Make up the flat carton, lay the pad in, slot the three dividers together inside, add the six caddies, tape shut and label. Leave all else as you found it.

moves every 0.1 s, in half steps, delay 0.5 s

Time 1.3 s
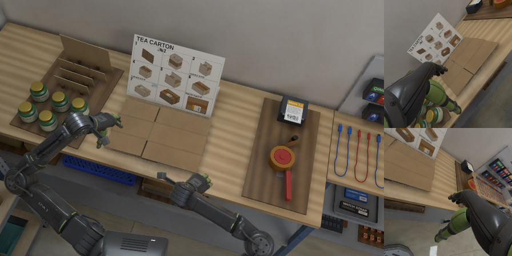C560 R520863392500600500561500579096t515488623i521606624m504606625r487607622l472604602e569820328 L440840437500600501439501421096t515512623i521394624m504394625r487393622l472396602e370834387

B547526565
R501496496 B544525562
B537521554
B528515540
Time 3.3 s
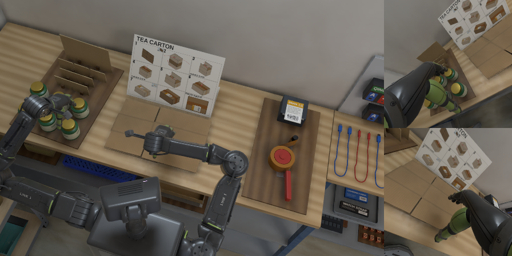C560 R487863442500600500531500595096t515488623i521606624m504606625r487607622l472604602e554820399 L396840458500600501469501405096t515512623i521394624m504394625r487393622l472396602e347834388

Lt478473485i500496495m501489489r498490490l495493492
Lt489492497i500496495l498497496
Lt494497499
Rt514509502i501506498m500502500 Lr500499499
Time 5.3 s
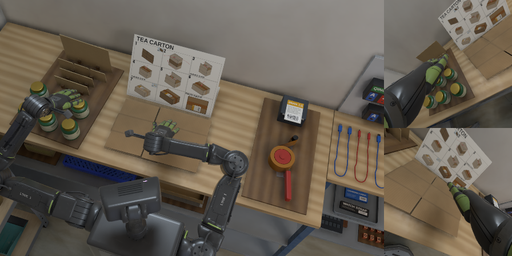C560 R487863442500600500531500595027t556604575i526639602m504653602r482645597l461619590e554820399 L397840458503600499471500404028t556396574i526360602m505347602r482355597l461379588e347833388

L573502530454446451500i500497496e525460527
L574502535451444452500e528464529
L570504540452444455500
L565508541454446459500i501497496
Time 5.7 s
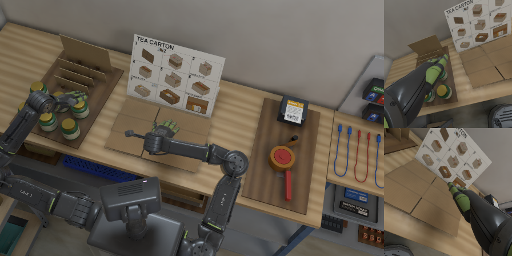C560 R487863442500600500531500595027t555604574i526639602m504654602r482645597l461621588e554820399 L407842460529595485489487401029t556396574i527358599m505347602r482355597l461379588e349826388

L559508538456450465500i501498497
L550510534461456472500l500501500
L537508527469466478500i500497496e519494525
L525506517480476484500e511502519
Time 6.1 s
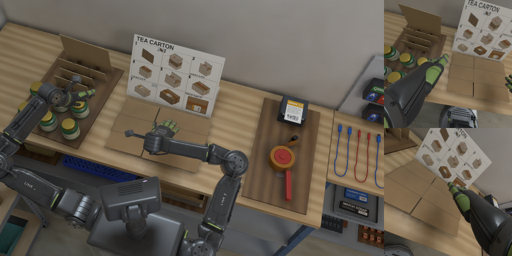C560 R487863443500600500531500595027t555604575i526639602m504654602r482645597l461621588e554820399 L422842465563573475513458410029t556396574i526358599m505347602r482355597l461379588e355817394

L514502508489486491500l499496495e505502509
Li500498498
L501498498i500498498
Li500498497
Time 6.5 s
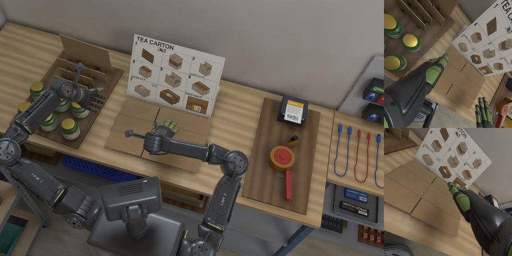C560 R487863443500600500531500595027t555604575i526639602m504654602r482645597l461621588e554820399 L438844476590541486526423442029t556396574i527358599m505347602r482355597l461379588e362811401

Li500498497
hold
Li501498498
L502494494
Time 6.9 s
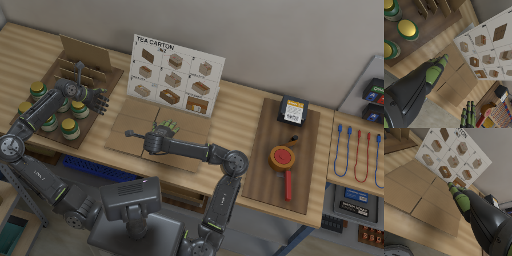C560 R487863443500600500531500595027t555604575i526639602m504654602r482645597l461621588e554820399 L442844479594533493526415454029t556396574i527357598m505347602r482355597l461380589e364811403

Li501498497
Li500499499
Li500501501
hold
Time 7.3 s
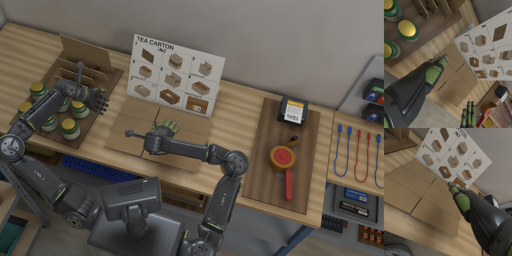C560 R487863443500600500531500595027t555604575i526639602m504654602r482645597l461621588e554820399 L442845479594533493526415454030t556396574i526357597m505347602r482355597l461379588e364811403

Li500501501
L501484498i500501500
L501452498
L501418498
L502418494
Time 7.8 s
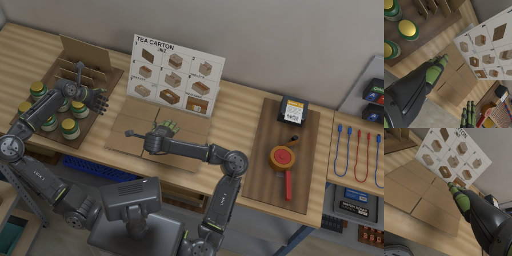C560 R487863443500600500531500595027t555604575i526639602m504654602r482645597l461621588e554820399 L442844478594533493526415454030t556396574i527355596m505347602r482355597l461379588e364811403

L502450494
L502482497
Ll500501500
hold
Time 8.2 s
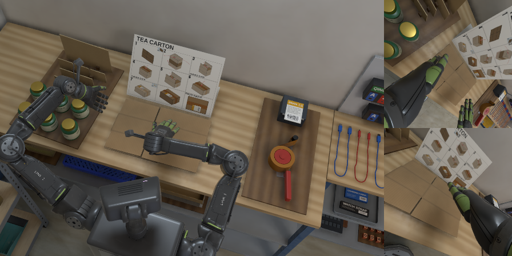C560 R487863443500600500531500595027t555604575i526639602m504654602r482645597l461621588e554820399 L442838479594533493526415454029t556396574i527357597m505347602r482355597l461379588e364809403

hold
Ll499496495
hold
hold
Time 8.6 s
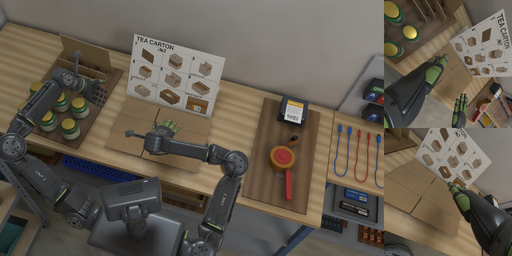C560 R487863443500600500531500595027t555604575i526639602m504654602r482645597l461621588e554820399 L442829478594533493526415454029t556396574i527357596m505347602r482355597l461379588e367805402

L500498497
L495496493
L484494482
L469492468502498501500
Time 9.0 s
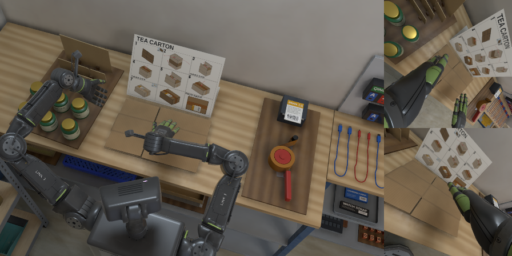C560 R487863443500600500531500595027t555604575i526639602m504654602r482645597l461621588e554820399 L442829478594533493526415454029t556396574i527357596m505347602r482355597l461381590e367805402

L459492458
L457496451e462522460
L461500449e464526462
L470502454500502500500e468530467
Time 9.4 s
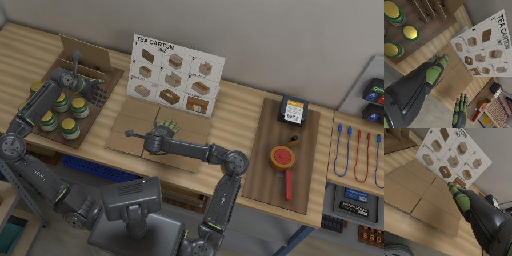C560 R487863443500600500531500595027t555604575i526639602m504654602r482645597l461621588e554820399 L441829478594533493526415454029t556396574i527357596m505347602r482355597l461379588e367806402

L480504461e474530475
L488502473498502499500
R501498498 L495500486
L499498494499502502500
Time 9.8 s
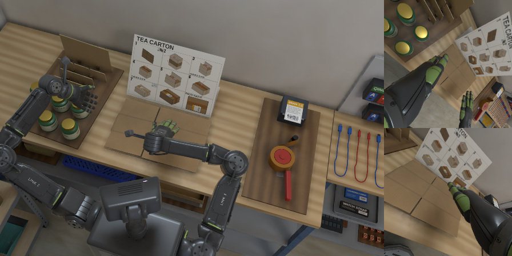C560 R487863442500600500531500595027t555604575i526639602m504654602r482645597l461621588e554820399 L432828469594533495527416453029t556396574i527357596m505347602r482355597l461379588e359810395

L502498497
hold
hold
L498518486
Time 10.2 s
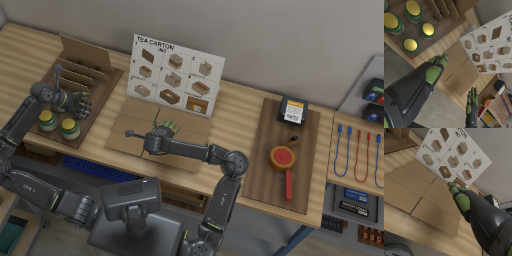C560 R487863442500600500531500595027t555604575i526639602m504654602r482645597l461621588e554820399 L427829462594532494526415454029t556396574i527357596m505347602r482355597l461379588e354816389

L497540475
L497546472
L497542472l500501500
L497542472
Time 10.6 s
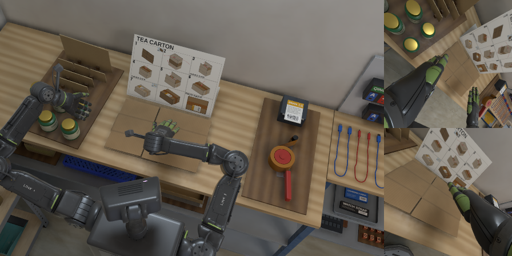C560 R487863443500600500531500595027t555604575i526639602m504654602r482645597l461621588e554820399 L427829462594533493526415454029t556396574i527357596m505347602r482355597l460379588e354816389

L501540473500502500500
L504536475l499496495
L503534480e535642556
L497532485e526590523
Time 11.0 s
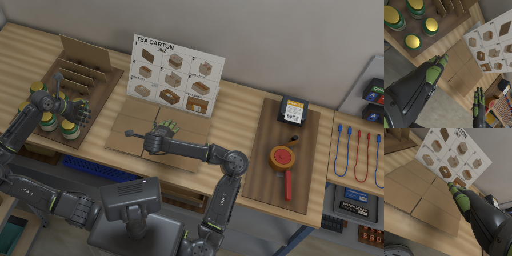C560 R487863443500600500531500595027t555604575i526639602m504654602r482645597l461621588e554820399 L426837458594533493526415454029t556396574i527357596m505347602r482355597l460379588e350824388

L499516489e512538507
hold
hold
hold
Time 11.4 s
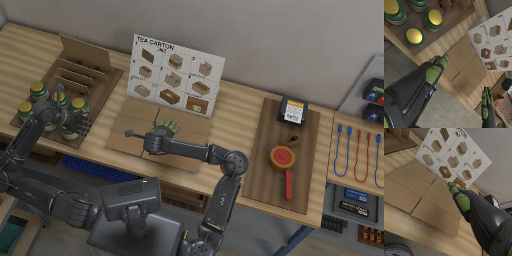C560 R487863442500600500531500595027t555604575i526639602m504654602r482645597l461621588e554820399 L426845453594532493526415453029t556396574i527357596m505347602r482355597l461381590e349853396

hold
R500498497498502509500
R497496495495508519500 L503498500
R493492492489514537500 L504498501
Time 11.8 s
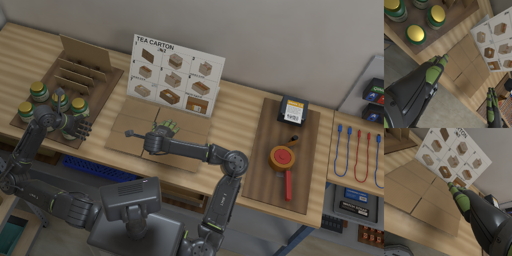C560 R487863442500600500531500595027t555604575i526639602m504654602r482645597l461621588e554820399 L425849451594533493526415454029t556396574i527357596m505347602r482355597l460379588e353865399

R490488490482520552500 L506496505
R490480490477528566500 L508496506
R489468489473534573500 L509498507
R490458490469536575500 L513498510
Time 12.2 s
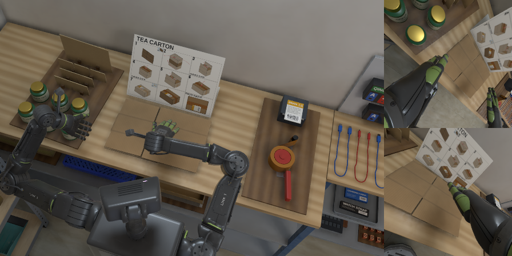C560 R487863443498600500532501595027t555604575i526639602m504654602r482645597l461621588e555821399 L425849451594533493526415454029t556396574i527357596m505347602r482355597l460379588e353864399

R491450488466538575500 L514498511
R495444486462540572500 L514498511
R498440486457538568500 L513498513e499480504
R500438484451536566500 L513498513e504486511
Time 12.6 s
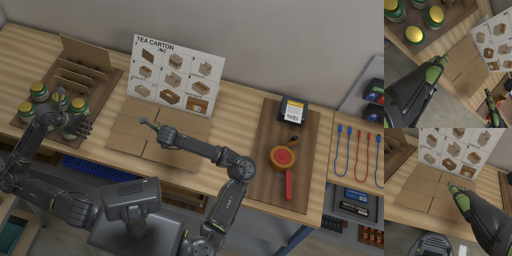C560 R483859440455589490541531586027t555604575i526639602m504654602r482645597l461621588e562828398 L426849452594533493526415454029t556396574i527357596m505347602r482355597l460379588e352863399

R500438480445534561500i501504496 L515498514e511498519
R500440477438532556500 L515498514l500501500
R501444476434530552500 L515498514502500501500
R505446474429524548500i500503496 L515498514
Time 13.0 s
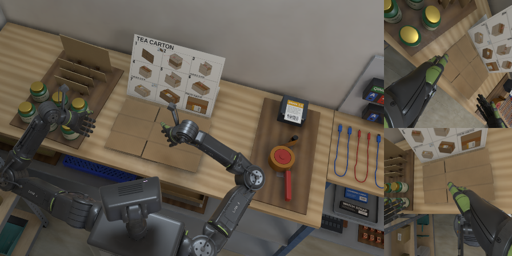C560 R479847438413548491534573559027t555604575i526639602m504654602r482645597l461621588e571839394 L429850455594533493526415454029t556396574i527357596m505347602r482355597l460379588e352859400

R509446472425520543500 L516498512l499496495
R512448471422518541500 L516498512
R512448471419514538500 L515498514
R515448471419508535500i500503496 L516498512
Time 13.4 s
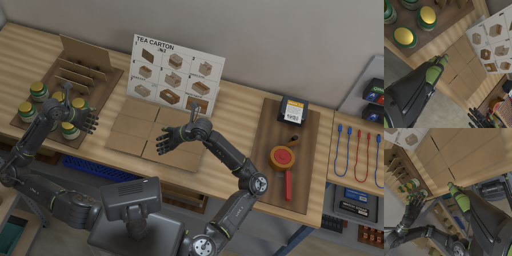C560 R478832435400504504505599516029t555604575i527642600m504654602r482645597l461621588e576846391 L431850459594533493526415454029t556396574i527357596m505347602r482355597l461380589e354858403

R517448472418504533500 L516498512
R519446472417500531500 L514500511
R522446472415496530500i501503496 L514500511
R525444471415492527500 L517502511
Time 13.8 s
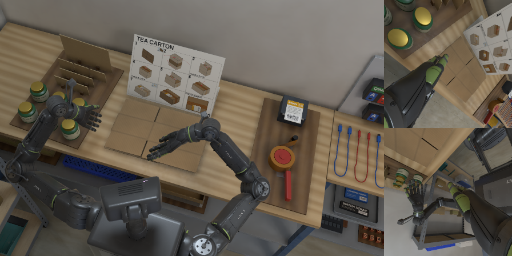C560 R480822431404482522476592468029t555604575i526642599m504654602r482645597l461621588e578851389 L434850462594533493526416453029t556396574i527357596m505347602r482355597l461380589e358861408

R527442473416488526500i501502497 L517500511
R530442478416484526500i500502497 L517502511
R533440480418482527500 L515502510
R538438484418480527500i500503496 L515502510
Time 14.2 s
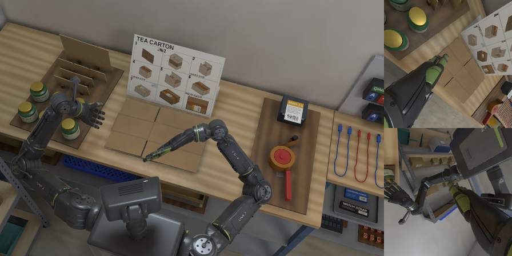C560 R484810426410479539456548424029t555604575i526642599m504654602r482645597l461621588e580853387 L437850465594533493526415453029t556396574i527357596m505347602r482355597l460379588e361862412

R543438491418478527500 L517504508
R548438504419478528500 L519506508
R552440521421484532500 L517504508
R558452553426504533500 L517504508
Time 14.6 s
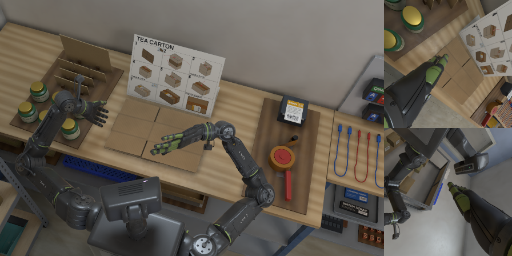C560 R490797420410490542461475411029t555604575i527642599m504654602r482645597l460621588e583854385 L441851468594533493526415453029t556396574i527357596m505347602r482355597l460379588e364863416

R561466584432526528500i500502498 L518506506
R563486605440542522500i500503496 L518508504
R562506615448552515500i500502497 L516508502
R566524613451558510500i500502498 L517508501
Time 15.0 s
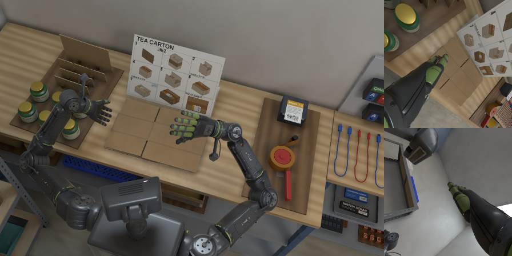C560 R500784420406494532485422440029t555604575i526642599m504654602r482645597l460621588e585854382 L444853471594533493526415453029t556396574i527357596m505347602r482355597l460379588e367865418

R575534605451558510500i500499501 L518508504
R585546592451558510500 L518508504
R592556580450556509500 L517510501
R599566562446554514500 L516510500l500501500
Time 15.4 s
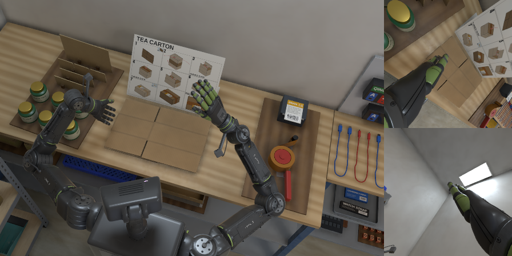C560 R513779441415496553496401487030t555604575i527644597m504654602r482645597l460621588e591852375 L447854473594533493526415453029t556396574i527357596m505347602r482355597l460379588e370866420

R601576546444552520500 L516510500
R590586528440544532500 L516510500
R577594512437536542500 L517512498l499496495
R554594496436528552500 L517512498
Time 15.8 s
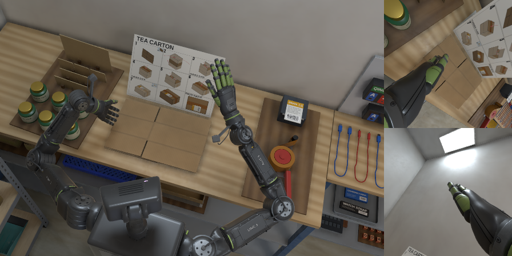C560 R531788464443516581507403524030t555604575i526643597m504654602r482645597l460621588e595843368 L451857474594533493526415453029t556396574i527357596m505347602r482355597l460379588e372867422

R535590484440524560500e502490491 L514512498
R515584471442520564500e503494490 L514510498
R500578464444518568500e502500494 L514510498
R485572458444518568500e501504498 L517512498
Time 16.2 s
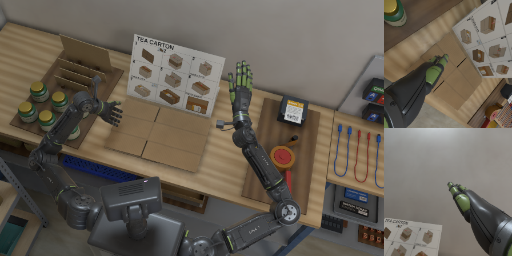C560 R552806473464544583539426556029t555604575i526643597m505654602r482645597l460621588e598834361 L454860474594533493526415453029t556396574i527357596m505347602r482355597l461382591e373868422

R477566451444518568500e501504498 L516512500l500498497
R466558446445520566500 L514510498
R462548442445520564500 L514510498
R460536444447518558500 L514510498
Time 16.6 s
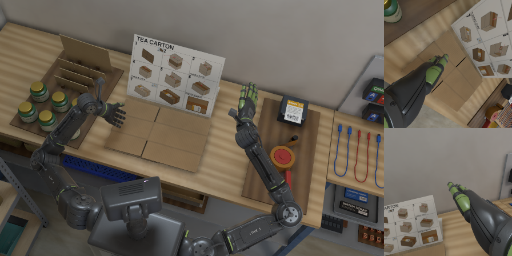C560 R558826469452558566571482568029t555604575i526643597m504654602r482645597l460621588e598832359 L458862474594533493526415453029t556396574i527357596m505347602r482355597l460379588e375870423

R464526452455514548500 L514510498
R474520465468510534500 L512510497
R485524480480506520500 L511508499
R494544495491502508500 L508504499
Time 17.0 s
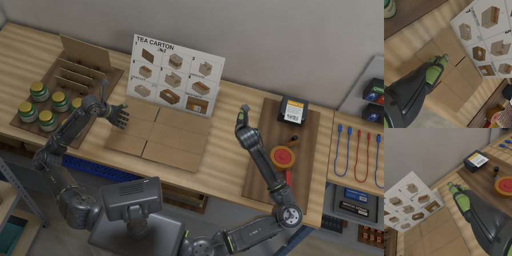C560 R551841458432552551573546551029t555604575i526643597m504654602r482645597l460621588e599833358 L461865475594533493526415453029t556396574i527357596m505347602r482355597l461380588e376872424

R499570504e506524492 L506502499
R503582510e506528492 L503502500
R504580511e505528494 L501500498
R504566508500500500500
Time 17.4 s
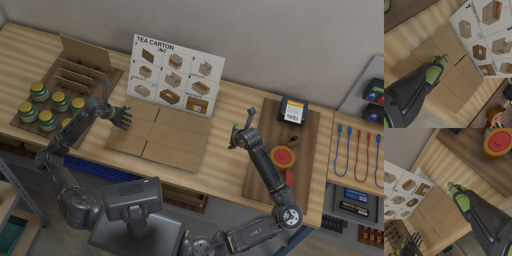C560 R544846449421543545557578525029t555604575i526643597m505654602r482645597l460621588e599835358 L464868475594533493526415453029t556396574i527357596m505347602r482355597l461380588e378873424

R502548504 L500498497
R502524501
hold
L500498497
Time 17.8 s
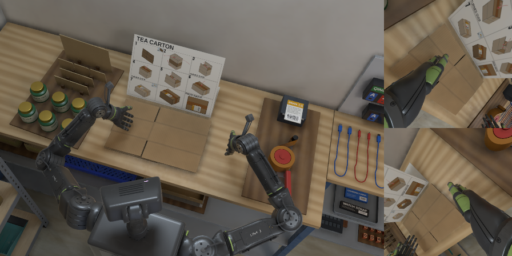C560 R544862450421542544555580523029t555604575i526643597m505654602r482645597l460621588e600840357 L465869475594533493526415453029t556396574i527357596m505347602r482355597l461380588e379874425

hold
R498498499
hold
hold
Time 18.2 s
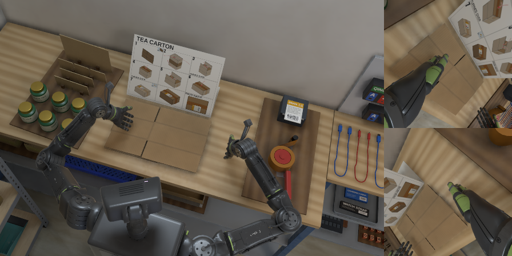C560 R545871452421542544555580523029t555604575i526643597m505654602r482645597l460621588e601844356 L465869475594533493526415453029t556396574i527357596m505347602r482355597l461379588e379874425

R498496496 L498498499
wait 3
B500504500
B500516500
B500532500
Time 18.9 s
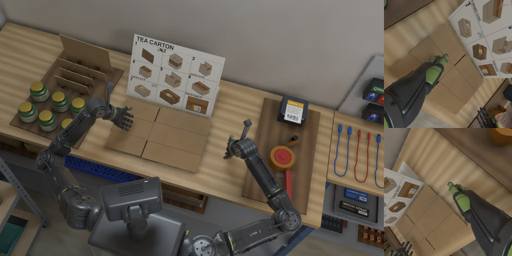C560 R544871451421542544555580523029t555604575i526643597m505654602r482645597l460621588e601844357 L465869475594533493526415453029t556396574i527357596m505347602r482355597l461379588e379874425

L488500503500500500500 B500544501
B500546501
B501539501
L509496495 B501525500
hold
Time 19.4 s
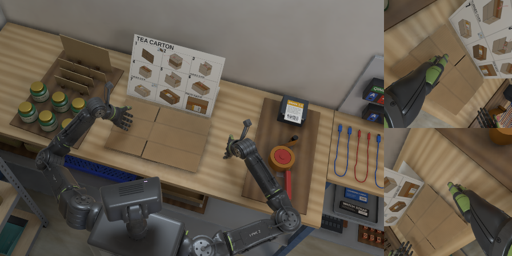C560 R543871452420542544555580523029t555604575i526643597m505654602r482645597l460621588e598844357 L464869475594533493526416453029t556396574i527357596m505347602r482355597l461379588e376874425

R515500494
hold
hold
hold
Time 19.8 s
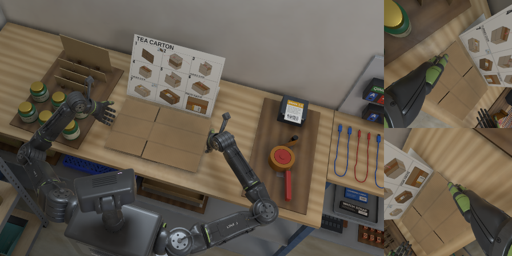C560 R522870459421543543556580523029t555604575i526643597m505654602r482645597l460621588e581844364 L443870482594533493526415454029t556396574i527357596m505347602r482355597l461379588e359874431

Ll500501500
hold
hold
Ll499496495
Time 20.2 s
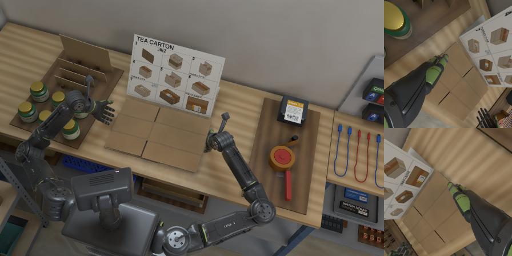C560 R524871458421542544555580523029t555604575i526643597m505654602r482645597l460621588e579844363 L444869482594534493527416453029t556396574i527357596m505347602r482355597l461379588e358874432

hold
R500504497 L498504496
R502522497 L496522492
R505536497 L496536492500498500500
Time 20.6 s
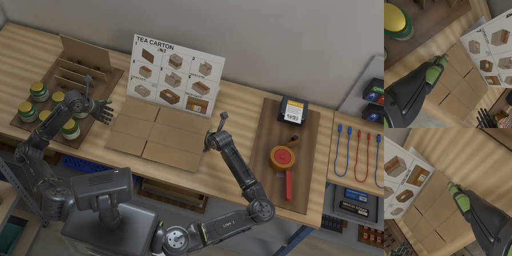C560 R522870459421543544555580523029t555604575i526643597m505654602r482645597l460621588e579844364 L443869482594533493527416453029t556396574i527357596m505347602r482355597l461381590e357874432

R504542495 L498540496
R502534497 L504534495499498494500
R505518497 L515514494495500483500
R515502494 L522496492492500471500
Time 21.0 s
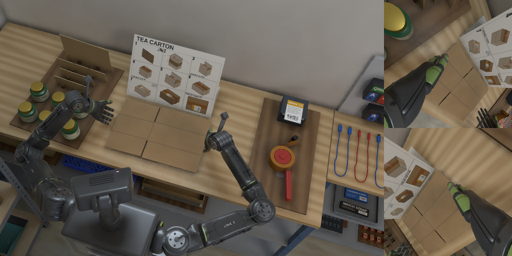C560 R522871459421542544555580523029t555604575i526643597m505654602r482645597l460621588e579844364 L443870482594533493527416453029t556396574i527357596m505347602r482355597l461379588e357874432

R534498489 L525492491488500460500m499501502
R534498489 L522494492488500460500m499501502
R505496497500500500500 L515498494493502474500
R475492506500500497500m500498502 L509500495495502486500m498501502r497502502
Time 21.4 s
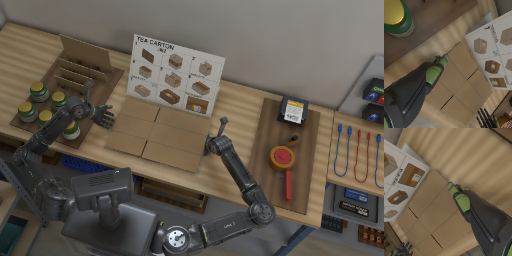C560 R523879458421542543555580523029t555604575i526643597m505654602r482645597l460621588e579848363 L443878481595532494526415454029t556396574i527357596m505347602r482355597l461379588e354878428

R461486510500500497500m500497504r500498503 L507500495495502491500
R461476510500498500500m500496505r500497504 L505502497r496503504
R463468509500498500500m500495507r500493509 L504502495496502489500m497504504r496503504
R467460507501498498500m500494508r500493510l500499500 L504502495494502488500m496505505
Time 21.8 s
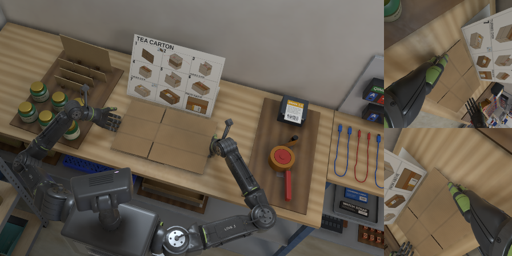C560 R528880457421543544556580523030t555604575i526643597m505655601r482646596l460621588e580848359 L446876480599512494508409458030t556396574i527357596m506346601r484354596l461379588e354884424

R471452505501496498500m500492510r501491512e490476523 L504502495495502486500m496504505r495504505
R473444505500496497500m500491512r501490513e491466518 L504504495494502485500m496504504r495505505
R469434507498496496500m500489514r501490514l499504495 L502504494m497504505r495505506l500501500
R460430509498498496500m500488515r501490513 L501504496494504488500r495506506
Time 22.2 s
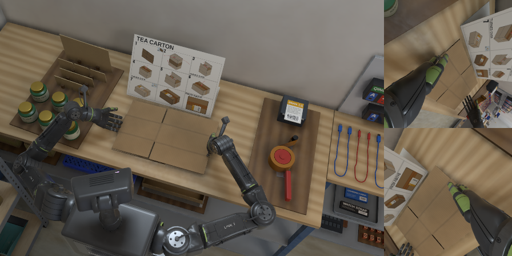C560 R526878458424547544560578521033t555604575i526643597m504660593r482652588l460621588e579847363 L447875480600506493502408460031t556396574i527357596m506344600r484353594l461379588e354885424

R447432512500498497500m500488514r501489513 L500502497492504481500m496504504
R436438516500496500500m500487515r501487515 L497502498490502477500m497502502l499496495
R425446518502496501500m500486516r500486516 L495502496491504475500m497504503
R417454521502496504500m500485517 L498504496490504474500m497502501r495505505
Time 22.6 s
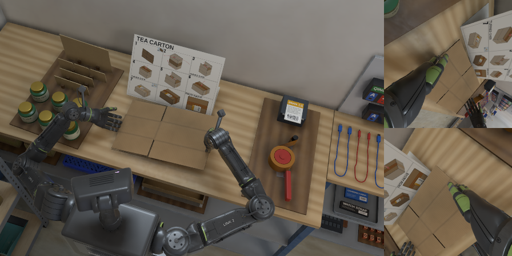C560 R524869459427553543565574519033t555604575i526643597m504660593r482651589l461618591e577841367 L445875481600502494499408460031t556396574i527357596m505345600r483353595l461379588e353885422

R426458520502498504500m500487512r500488511 L497500498492502478500m498501500
R426468520 L501500496494502482500m498501499
R423476521e459480539 L505500497494502485500m498500498r498502502
R424482522501498511500m499492507r500492506e459482536 Lm499498496
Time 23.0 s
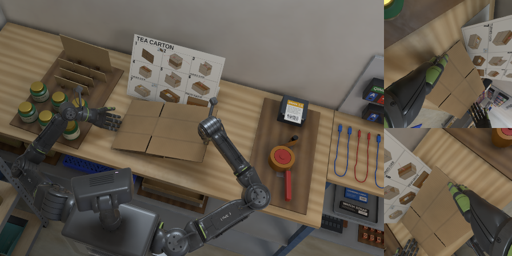C560 R518855460432560542571568517032t555604575i526643597m505659594r482651590l460621588e572831375 L443874482600496494494408462030t556396574i527357596m505347603r483354596l461382591e352886420

R427482519503498510500m499496503r500497502 L502496497499502492500m500496494
R428488517504498508500m499499502r500499501 L498496496498502493500m501495492r500499500
R427494519504500508500m499501500r500502499 L497498498498500493500m501495491r501499500
R428502520503500510500m500502498r500503498 L496498499498500493500m501494490r502499499
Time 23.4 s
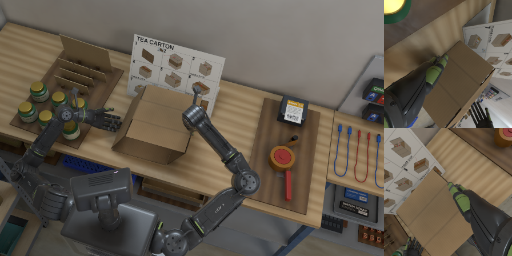C560 R503845465433562542573566517026t555604575i526643597m506646609r483638604l460621588e562824386 L440875482599486494484408465029t556396574i527357596m503349605r480357599l461379588e351889417

R428510520504500511500m500504496r500503498 L494500501498500493500m501494490
R432520518503500512500m500505495r500503497 L493500502498500493500m500496492r502500499
R434528517503500512500m499505495r500504497e467512525 L493500502499500494500m500495492r502499499
R445528512505498514500m499502498r499503497e477514520 L497498498t499500500r502499498
